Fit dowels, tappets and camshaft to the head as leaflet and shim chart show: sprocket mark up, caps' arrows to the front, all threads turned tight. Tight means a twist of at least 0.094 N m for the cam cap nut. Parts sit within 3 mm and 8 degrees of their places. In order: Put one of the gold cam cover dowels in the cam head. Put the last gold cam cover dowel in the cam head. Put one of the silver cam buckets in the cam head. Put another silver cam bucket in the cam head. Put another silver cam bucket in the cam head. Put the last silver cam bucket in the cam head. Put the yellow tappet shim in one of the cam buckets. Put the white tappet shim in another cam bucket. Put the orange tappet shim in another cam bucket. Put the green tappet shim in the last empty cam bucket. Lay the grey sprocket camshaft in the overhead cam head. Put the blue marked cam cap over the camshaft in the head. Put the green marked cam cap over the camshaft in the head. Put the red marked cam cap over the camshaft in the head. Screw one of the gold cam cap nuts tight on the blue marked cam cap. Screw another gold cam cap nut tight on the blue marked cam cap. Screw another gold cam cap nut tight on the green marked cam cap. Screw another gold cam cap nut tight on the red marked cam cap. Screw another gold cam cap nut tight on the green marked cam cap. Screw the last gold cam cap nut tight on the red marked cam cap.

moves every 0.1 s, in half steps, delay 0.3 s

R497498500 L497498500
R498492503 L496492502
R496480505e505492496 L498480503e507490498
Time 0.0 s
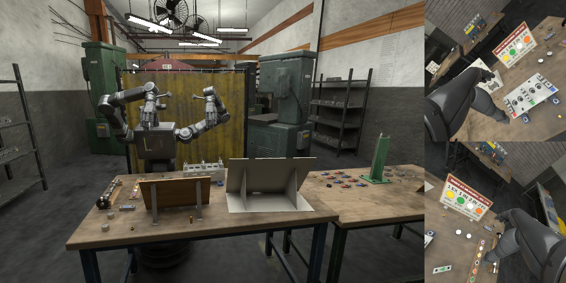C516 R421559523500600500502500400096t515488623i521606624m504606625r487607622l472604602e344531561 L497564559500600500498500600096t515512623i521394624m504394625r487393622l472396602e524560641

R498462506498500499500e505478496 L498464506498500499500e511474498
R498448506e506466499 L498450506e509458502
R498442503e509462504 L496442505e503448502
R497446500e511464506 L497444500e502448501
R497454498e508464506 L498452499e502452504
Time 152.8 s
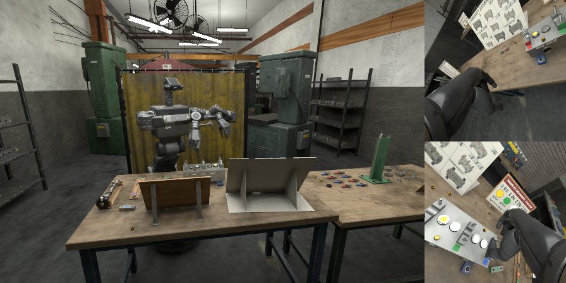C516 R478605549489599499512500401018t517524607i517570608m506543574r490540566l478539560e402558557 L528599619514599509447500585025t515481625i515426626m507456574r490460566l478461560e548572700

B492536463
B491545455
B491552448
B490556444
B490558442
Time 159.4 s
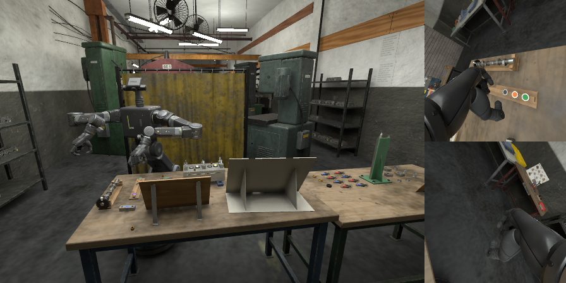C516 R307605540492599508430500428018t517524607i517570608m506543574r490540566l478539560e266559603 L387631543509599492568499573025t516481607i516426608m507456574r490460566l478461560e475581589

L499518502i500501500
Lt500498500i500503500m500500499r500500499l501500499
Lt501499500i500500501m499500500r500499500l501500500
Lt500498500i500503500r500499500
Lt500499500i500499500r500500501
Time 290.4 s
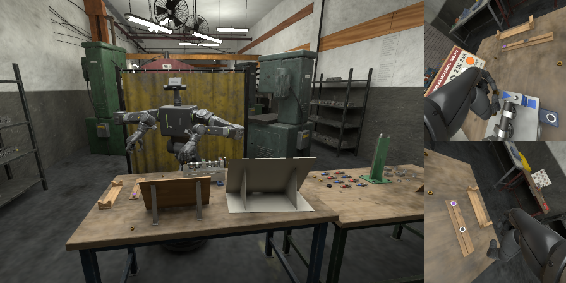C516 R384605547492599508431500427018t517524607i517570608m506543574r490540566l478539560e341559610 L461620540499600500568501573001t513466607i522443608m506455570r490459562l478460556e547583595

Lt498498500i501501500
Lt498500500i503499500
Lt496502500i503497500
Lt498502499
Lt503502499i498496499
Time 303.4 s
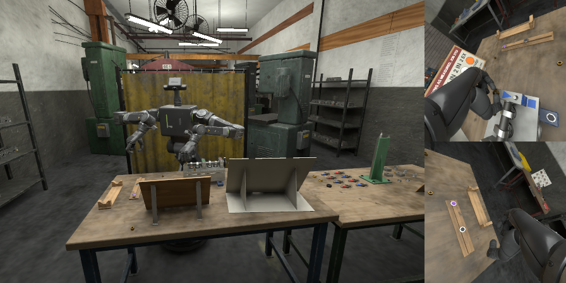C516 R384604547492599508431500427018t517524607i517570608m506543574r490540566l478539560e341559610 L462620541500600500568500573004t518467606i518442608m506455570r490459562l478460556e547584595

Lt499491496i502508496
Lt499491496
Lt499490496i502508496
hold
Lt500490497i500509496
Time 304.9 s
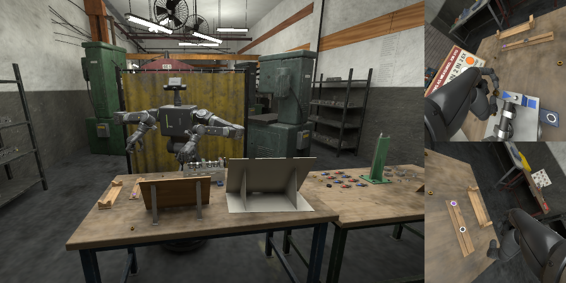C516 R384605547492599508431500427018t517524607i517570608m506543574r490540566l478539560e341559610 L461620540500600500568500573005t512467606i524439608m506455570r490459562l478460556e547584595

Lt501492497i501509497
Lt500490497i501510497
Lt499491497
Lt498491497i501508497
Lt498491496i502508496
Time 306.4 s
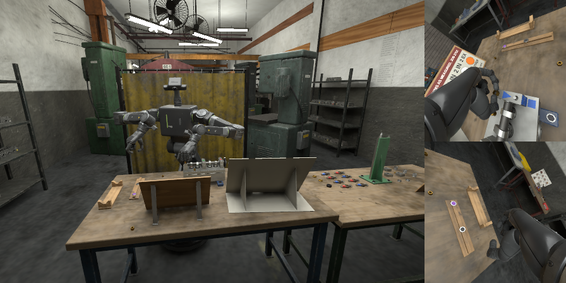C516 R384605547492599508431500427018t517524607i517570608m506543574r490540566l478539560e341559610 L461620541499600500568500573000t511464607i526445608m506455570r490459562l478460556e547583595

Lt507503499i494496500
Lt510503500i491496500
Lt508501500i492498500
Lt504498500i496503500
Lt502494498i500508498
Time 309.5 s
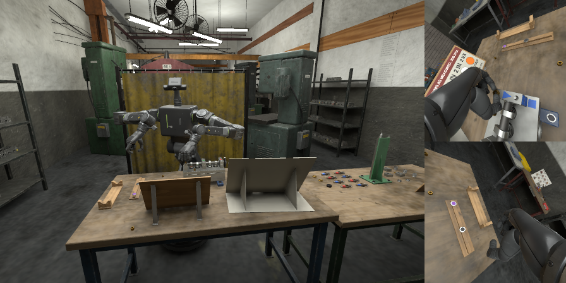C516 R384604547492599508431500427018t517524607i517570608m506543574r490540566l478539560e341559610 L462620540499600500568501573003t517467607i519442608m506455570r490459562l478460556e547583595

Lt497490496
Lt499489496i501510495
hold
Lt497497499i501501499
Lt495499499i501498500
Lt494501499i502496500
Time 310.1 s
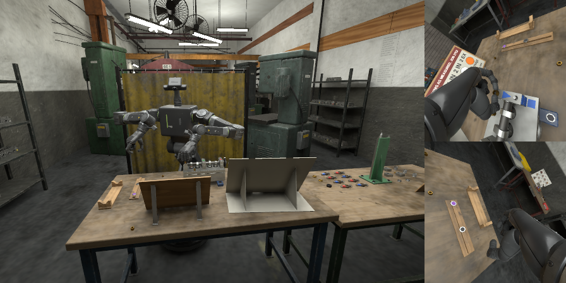C516 R384604547492599508431500427018t517524607i517570608m506543574r490540566l478539560e341559610 L461620541499600500568500573001t513465607i525444608m506455570r490459562l478460556e547584595

Lt498502499
Lt503502500i498496500
Lt508503500i493496500
Lt511503500i491496500
Lt508501500i493499500
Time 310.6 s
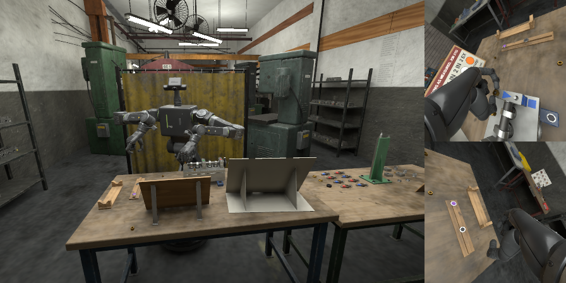C516 R384605547492599508431500427018t517524607i517570608m506543574r490540566l478539560e341559610 L461620540500600500568500573002t507466606i528442608m506455570r490459562l478460556e547584595

Lt504497499i497504499
Lt501493498i500509498
Lt501490497i502511497
Lt499491497
hold
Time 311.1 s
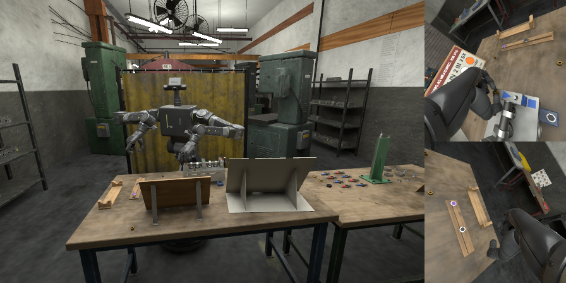C516 R384604547492599508431500427018t517524607i517570608m506543574r490540566l478539560e341559610 L462620541500600500568500573005t518468606i518440607m506455570r490459562l478460556e547584595

Lt498491496
Lt498491496i502509495
Lt498490496
Lt498490496i502509495
Lt499489496i501510495
Lt499489496
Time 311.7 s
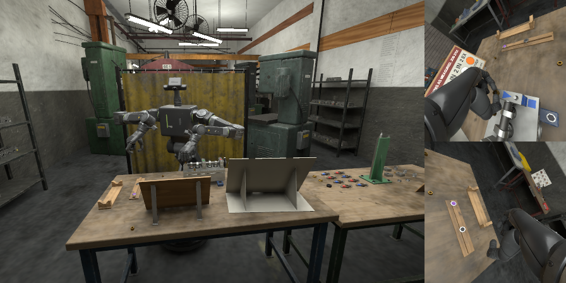C516 R384604547492599508431500427018t517524607i517570608m506543574r490540566l478539560e341559610 L462620541499600500568501573003t517466607i520442609m506455570r490459562l478460556e547583595

hold
Lt496498499i501500499
Lt495501499i503497500
hold
L499498502t501502499i500496500
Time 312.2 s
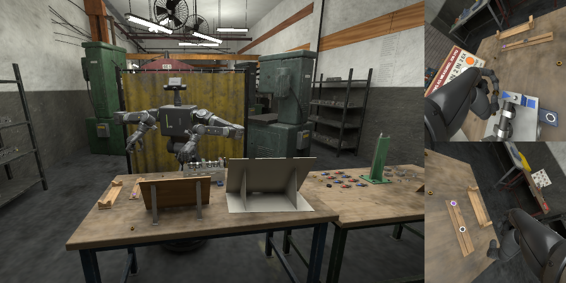C516 R384604547492599508431500427018t517524607i517570608m506543574r490540566l478539560e341559610 L461620541499600500568500573000t512465607i526445608m506455570r490459562l478460556e547584595

Lt506502500i495496500
Lt509503500i491496500
Lt509502500i492498500
Lt506499499i496502499
Lt502495498i499507498
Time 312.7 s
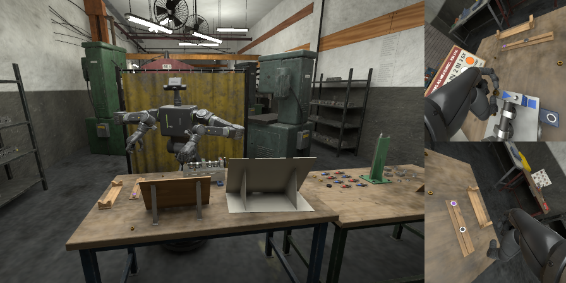C516 R384605547492599508431500427018t517524607i517570608m506543574r490540566l478539560e341559610 L461620540500600500568500573005t512467606i524439608m506455570r490459562l478460556e547584595

Lt501491497i501510497
Lt499491498i502509497
hold
Lt498491497
Li501509496
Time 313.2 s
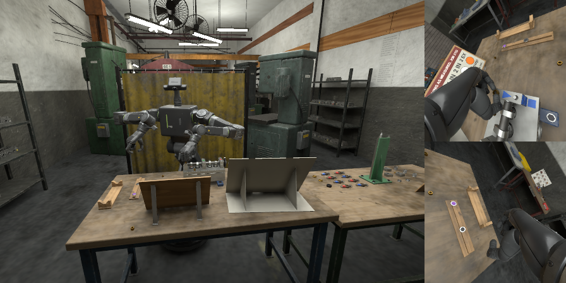C516 R384604547492599508431500427018t517524607i517570608m506543574r490540566l478539560e341559610 L462620540499600500568500573004t518467606i518442607m506455570r490459562l478460556e547584595

Lt498490496i501509496
Lt498490496i502509496
Lt498489496
Li501510496
Lt500489496
Lt502492497i499507496
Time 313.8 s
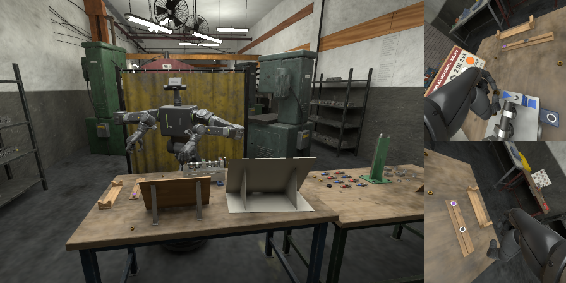C516 R384605547492599508431500427018t517524607i517570608m506543574r490540566l478539560e341559610 L462620540499600500568501573002t514466607i522443609m506455570r490459562l478460556e547583595

Lt500495498i500503497
Lt496500499i502499499
Lt495502499i503497500
Lt499502499i501496500
Lt505503500i497495500
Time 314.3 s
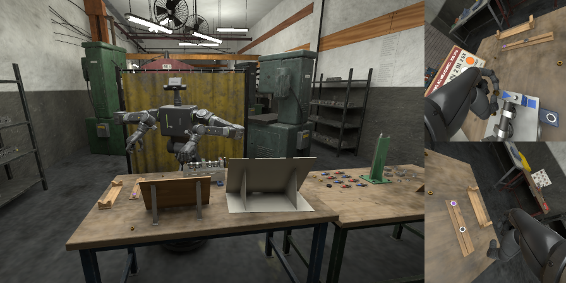C516 R384605547492599508431500427018t517524607i517570608m506543574r490540566l478539560e341559610 L462620541500600500568500573000t511464607i526445608m506455570r490459562l478460556e547584595

Lt509503500i493496500
Lt508502500i492497500
Lt499500500i501500500
Lt501501500i498498500m500501504r500500502l500500501
Lt502502500i497498500r500501503l501502503
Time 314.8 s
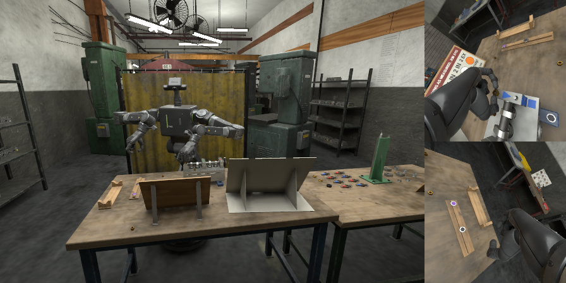C516 R384605547492599508431500427018t517524607i517570608m506543574r490540566l478539560e341559610 L461620540500600500568500573006t514468606i523439608m506455570r490459562l478460556e547584595

L498498503498498499500m500501504r500501503
L499498504496482502500i498499500r500500502l501501502
L501500506491460506500i499499500l500500501
L501500506491446506500
L499498504495442504500
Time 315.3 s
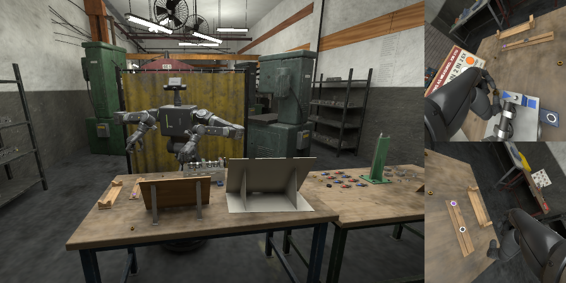C516 R384605547492599508431500427018t517524607i517570608m506543574r490540566l478539560e341559610 L461620540500600499567501574009t517470606i518436608m506456574r490460565l479461559e547584595

L498496503499442502500
L498496503500444500500t500498500i500502500
L498496503500460497500t500495500i500505500
Li500505500
L500498503i501505500
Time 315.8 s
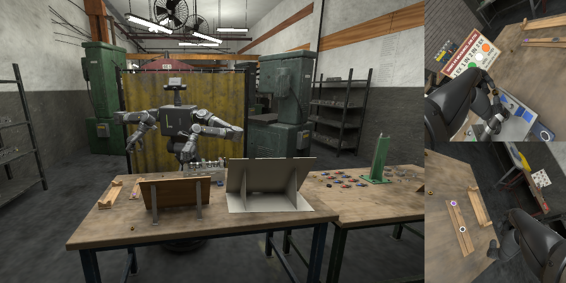C516 R384604547492599508431500427018t517524607i517570608m506543574r490540566l478539560e341559610 L462621541498600494526506596009t517470606i518435608m506456575r490460566l479461559e542589592

L500498503500500500500t501503500i501505500
Lt500502499i500502499
Lt501494496i501507495m500500498r500500498l500499499
Lt501486493i502513491m500500497r500500497l501500497
Lt502484492i503515490m500500497l501500497
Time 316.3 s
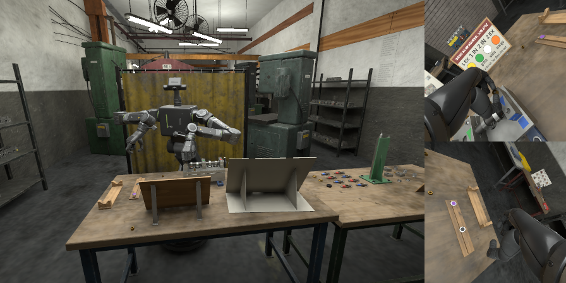C516 R384605547492599508431500427018t517524607i517570608m506543574r490540566l478539560e341559610 L462620541499600494514506599003t517467606i518441609m506456575r490460566l479461559e540590591

Lm500500497r500500497l501499497
Lt503484492i497516491m500500497r500500497l501500498
Li501517490m500500497r500500497l500500498
Li502517489m500500497r500500497l500500498
L502500501500512500500
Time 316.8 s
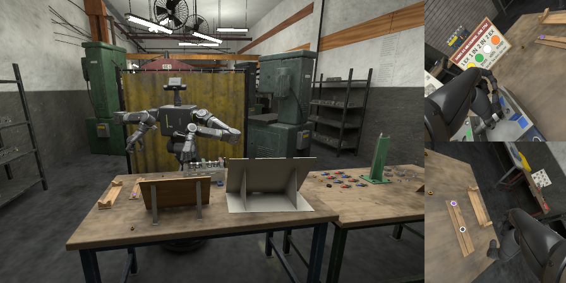C516 R384605547492599508431500427018t517524607i517570608m506543574r490540566l478539560e341559610 L461620541499600494514506599001t516465605i521442608m507456570r490460562l479460556e540590591

L502500501500528500500t504484490m500500497r500499497l500499498
L502500501500538500500
L499500502500542500500m500500497
L499500502500542500500m500499498r499499499l500499499
L499500502500542500500
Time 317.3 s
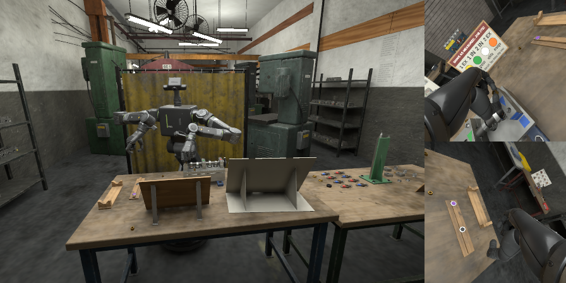C516 R384604547492599508431500427018t517524607i517570608m506543574r490540566l478539560e341559610 L462620541499600494526506596001t518466606i519442609m507456566r491459558l479460552e543588593

L499500502500542500500
L499500502497542500500m500499499r500499499
L499500502499542502500
L497500500500542500500
L496500502500542500500
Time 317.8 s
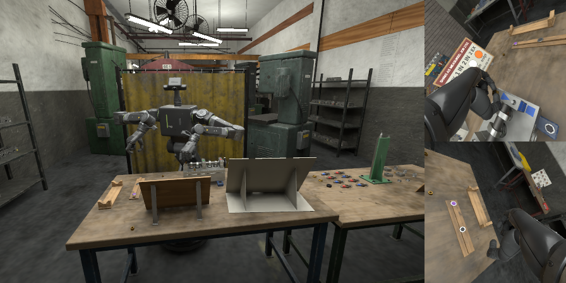C516 R384605547492599508431500427018t517524607i517570608m506543574r490540566l478539560e341559610 L462620541497600495558505581002t519466606i519442609m507455563r490458557l478459551e548584597

L496500502499542502500
L498500503499530502500
L498500503
hold
hold
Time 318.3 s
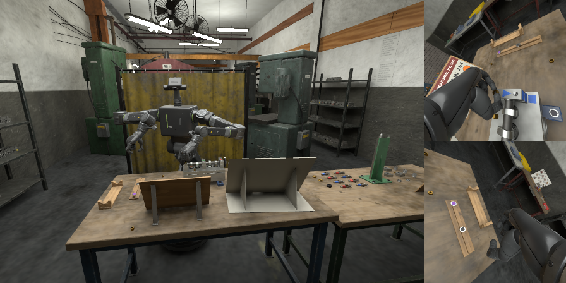C516 R384605547492599508431500427018t517524607i517570608m506543574r490540566l478539560e341559610 L461620541495600497583506556003t521466606i518442609m507454563r490458556l478459551e549583597

Lt498489495i502512493
L498500503500500500500t500498499i501502499
Lt500501500i500499500
L499500502500496500500t500502500i500498500
L500500503500476500500t500503500i500498500
L500498503498454499500t500503500i500497500
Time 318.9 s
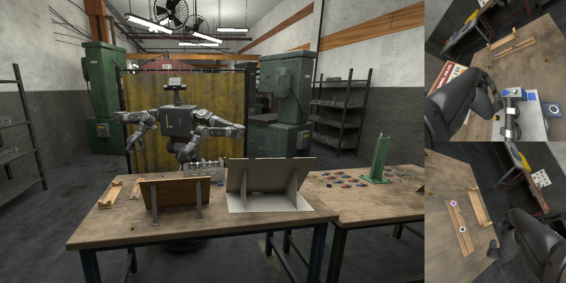C516 R384605547492599508431500427018t517524607i517570608m506543574r490540566l478539560e341559610 L461620541495600497584506554003t521466606i518442609m507454563r490458556l478459551e548583597

L499496504498442499500t499504500i499495499m500501503r500501502l500501502
L498496503499440502500t497502500m500502507r500501504l500501503e492506491
L499496502499438502500m500502507r500501503l501503504
L499496502500438500500m500501507r500501506l501501505
L499498504500438500500m500500505
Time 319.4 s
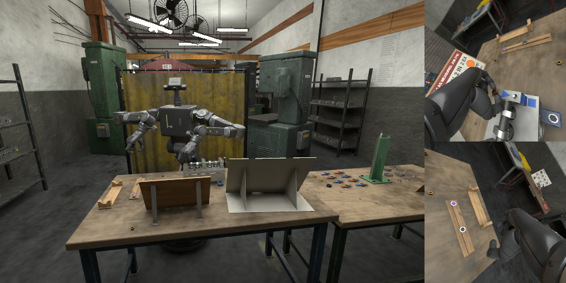C516 R384604547492599508431500427018t517524607i517570608m506543574r490540566l478539560e341559610 L462621541497600495563506577010t521471606i518436608m507455564r490458557l478459552e548584597

L499498504500444500500t499499501i500501500r500500504l500500503
L499498504500464500500r500500502
Lr500500502l500500502
hold
L498496503500500497500
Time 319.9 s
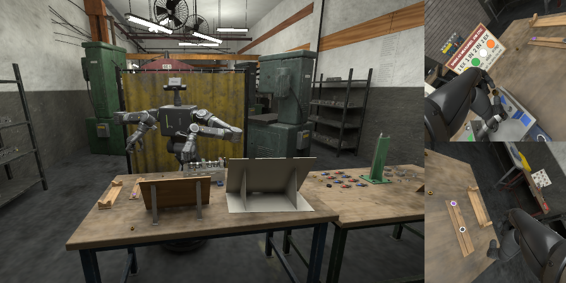C516 R384605547492599508431500427018t517524607i517570608m506543574r490540566l478539560e341559610 L462621541498600494517507598010t518471606i517435608m507457574r490459564l479461558e541589591

hold
hold
L499498502
hold
hold
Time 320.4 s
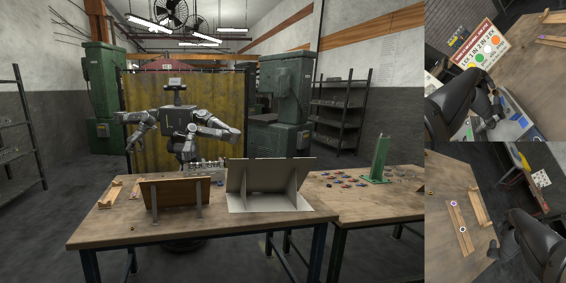C516 R384604547492599508431500427018t517524607i517570608m506543574r490540566l478539560e341559610 L462620541500600493514506599009t518470607i517436608m507457574r490460566l479461560e540590591

L499500502
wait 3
Lt500496500i501505500
hold
Li501505500
Lt500502500i500505500
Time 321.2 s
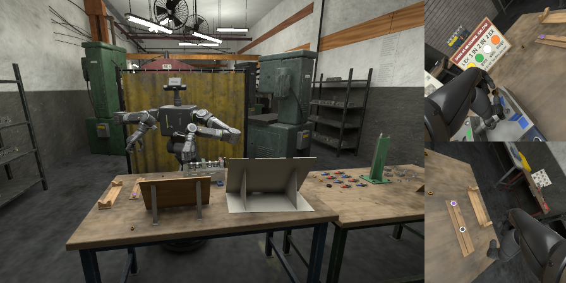C516 R384605547492599508431500427018t517524607i517570608m506543574r490540566l478539560e341559610 L462621541500600494514506599009t518470607i518436608m507457574r490460566l479461560e540590591

Li500503500
Lt501495497i501506497m500500499r500500499l500500499
L499498504t501489494i502510493m500500497r500500497l501500497
Lt500493496i501506495
Lm500500497r500500497l501499497
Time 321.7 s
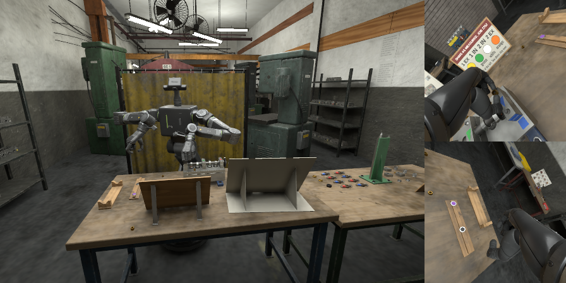C516 R384605547492599508431500427018t517524607i517570608m506543574r490540566l478539560e341559610 L462621541500600494514506599005t518469607i518442609m507457574r490460566l479461560e540590591

Lt501493497i502508495m500500497r500500497l501500497
L499496502500508500500i502509495m500500497r500500497l500500498
L499496502500524500500m500500497r500500497l500500498
L499496502500536500500t500491496i502511494m500500497r500500497l500500498
L498496503500540500500i502512494m500500497l500499498
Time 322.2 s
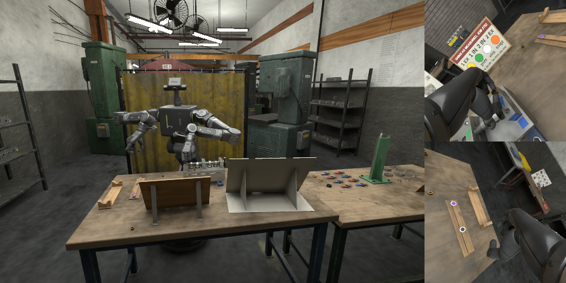C516 R384605547492599508431500427018t517524607i517570608m506543574r490540566l478539560e341559610 L462621541500600494514506599002t518466606i519441608m507457569r490460561l479461555e540590591

L498496503499542502500t500489495i502513493m500500497r500499498l500499498
L498496503499540502500t501487494i502514492m500499498
L498498503500540500500t501486492i503515490r499499499l500499499
L498498503500542500500t501484491i504517489m500499499r499499499l500499499
L496498502500542500500
